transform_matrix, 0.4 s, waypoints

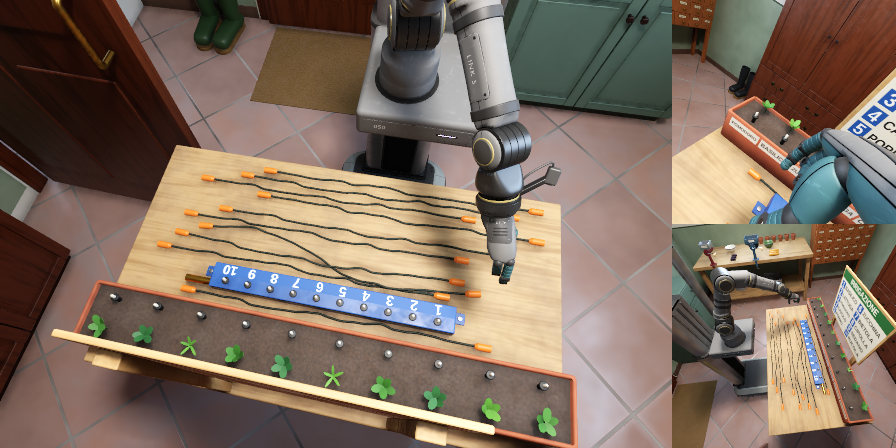R 507 218 195, -2 25 -97, 100 3 -1, 35, tips 13 6 104, 13 71 105, 5 36 63. Base. Camera 795 17 892, -40 -12 -91, -20 98 -4
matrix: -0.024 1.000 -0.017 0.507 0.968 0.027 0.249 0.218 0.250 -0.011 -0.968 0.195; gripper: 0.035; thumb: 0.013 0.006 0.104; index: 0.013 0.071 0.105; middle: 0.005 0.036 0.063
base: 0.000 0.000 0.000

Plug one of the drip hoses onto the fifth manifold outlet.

matrix: -0.041 0.999 -0.026 0.514 0.862 0.049 0.505 0.184 0.505 -0.002 -0.863 0.095; gripper: 0.013; thumb: 0.013 0.022 0.105; index: 0.013 0.059 0.105; middle: 0.005 0.037 0.063
